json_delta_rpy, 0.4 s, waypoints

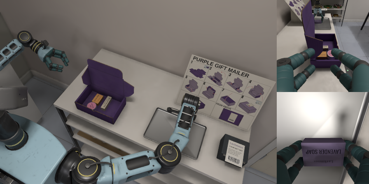R 560 -440 26, 0 0 -100, 99 15 0, 71, tips 19 -43 131, 19 45 131, -19 45 131, -19 -43 131. L 497 220 223, 1 -91 -42, -100 -1 0, 29, tips 19 23 131, 19 -23 131, -19 -23 131, -19 23 131. Base. Camera -44 -445 1029, 56 24 -80, 44 -90 3

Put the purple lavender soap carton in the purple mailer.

{"right": {"position": {"x": 0.4, "y": 0.0, "z": 44.3}, "grip": 0.50, "thumb": {"thumb_x": 0.0, "thumb_y": 8.2, "thumb_z": -0.4}, "index": {"index_x": 0.0, "index_y": -13.6, "index_z": -0.1}, "middle": {"middle_x": 0.0, "middle_y": -13.6, "middle_z": -0.1}, "ring": {"ring_x": 0.0, "ring_y": 13.5, "ring_z": -1.0}}, "left": {"position": {"x": 0.0, "y": -0.1, "z": 0.0}, "thumb": {"thumb_x": 0.0, "thumb_y": -0.1, "thumb_z": 0.0}, "index": {"index_x": 0.0, "index_y": -1.0, "index_z": 0.3}, "middle": {"middle_x": 0.0, "middle_y": -0.4, "middle_z": 0.1}, "ring": {"ring_x": 0.0, "ring_y": -0.5, "ring_z": 0.2}}, "base": {"forward": 0.0, "left": 0.1, "turn_left": 0.0}}
